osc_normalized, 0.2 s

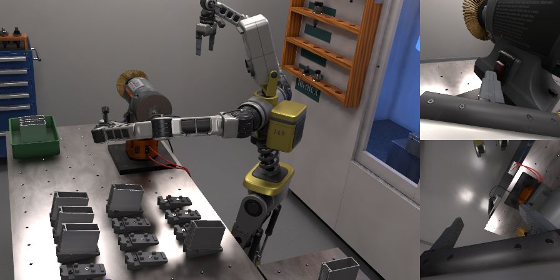R 391 -98 494, 0 0 -100, 0 100 0, 110. L 599 232 200, 21 -97 -9, -98 -21 1, 0. Base. Camera -547 1750 1010, 39 -82 -42, -88 -46 8

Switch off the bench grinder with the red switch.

[0.000, 0.000, 0.000, 0.000, 0.000, 0.000, -1.00, 0.019, 0.136, 0.038, 0.004, 0.001, 0.044, 1.00, 0.000, 0.000, 0.000]
